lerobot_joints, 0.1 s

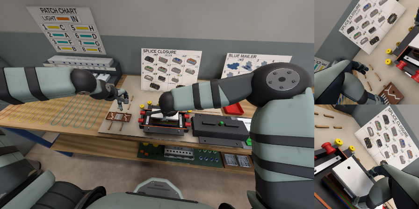R joints 126 3 63 110 65 10 14, 480 0 105, 0 -1 -100, 100 -1 0, 53, tips 13 6 104, 19 72 105, 5 72 105, -8 36 47. L joints 150 43 40 125 53 4 -17, 482 223 171, 1 0 -100, -100 0 -1, 69, tips 13 1 104, 20 -80 105, 6 -80 105, -9 -34 55. Torso joints 673. Base. Head 6 49. Camera 132 9 583, 65 7 -75, 10 -99 0
{"right_j1.pos": 126.0, "right_j2.pos": 3.3, "right_j3.pos": 62.7, "right_j4.pos": 109.6, "right_j5.pos": 64.8, "right_j6.pos": 9.6, "right_j7.pos": 14.5, "right_grip.pos": 66, "right_thumb_x.pos": 13.3, "right_thumb_y.pos": 6.1, "right_thumb_z.pos": 104.4, "right_index_x.pos": 19.3, "right_index_y.pos": 71.7, "right_index_z.pos": 105.0, "right_middle_x.pos": 5.1, "right_middle_y.pos": 71.9, "right_middle_z.pos": 105.1, "right_ring_x.pos": -8.2, "right_ring_y.pos": 35.8, "right_ring_z.pos": 46.8, "left_j1.pos": 150.2, "left_j2.pos": 42.6, "left_j3.pos": 40.1, "left_j4.pos": 124.7, "left_j5.pos": 52.7, "left_j6.pos": 4.2, "left_j7.pos": -17.0, "left_grip.pos": 85, "left_thumb_x.pos": 12.7, "left_thumb_y.pos": 1.4, "left_thumb_z.pos": 104.3, "left_index_x.pos": 19.9, "left_index_y.pos": -79.9, "left_index_z.pos": 105.3, "left_middle_x.pos": 5.6, "left_middle_y.pos": -80.2, "left_middle_z.pos": 105.3, "left_ring_x.pos": -8.8, "left_ring_y.pos": -34.0, "left_ring_z.pos": 55.4, "t1.pos": 672.8, "forward.pos": 0.0, "left.pos": 0.0, "turn_left.pos": 0.0, "pan.pos": 5.9, "tilt.pos": 48.8}

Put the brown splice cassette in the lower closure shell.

{"right_j1.pos": 125.9, "right_j2.pos": 3.2, "right_j3.pos": 62.7, "right_j4.pos": 109.5, "right_j5.pos": 64.8, "right_j6.pos": 9.6, "right_j7.pos": 14.4, "right_grip.pos": 48, "right_thumb_x.pos": 14.4, "right_thumb_y.pos": 22.1, "right_thumb_z.pos": 103.4, "right_index_x.pos": 18.8, "right_index_y.pos": 63.7, "right_index_z.pos": 104.5, "right_middle_x.pos": 4.5, "right_middle_y.pos": 64.9, "right_middle_z.pos": 104.1, "right_ring_x.pos": -8.2, "right_ring_y.pos": 35.9, "right_ring_z.pos": 46.8, "left_j1.pos": 150.2, "left_j2.pos": 42.6, "left_j3.pos": 40.1, "left_j4.pos": 124.7, "left_j5.pos": 52.7, "left_j6.pos": 4.2, "left_j7.pos": -17.0, "left_grip.pos": 86, "left_thumb_x.pos": 12.3, "left_thumb_y.pos": 1.8, "left_thumb_z.pos": 104.3, "left_index_x.pos": 19.7, "left_index_y.pos": -79.6, "left_index_z.pos": 105.2, "left_middle_x.pos": 5.6, "left_middle_y.pos": -80.4, "left_middle_z.pos": 105.3, "left_ring_x.pos": -8.8, "left_ring_y.pos": -34.0, "left_ring_z.pos": 55.5, "t1.pos": 672.8, "forward.pos": -0.1, "left.pos": -0.2, "turn_left.pos": 0.0, "pan.pos": 5.9, "tilt.pos": 48.8}
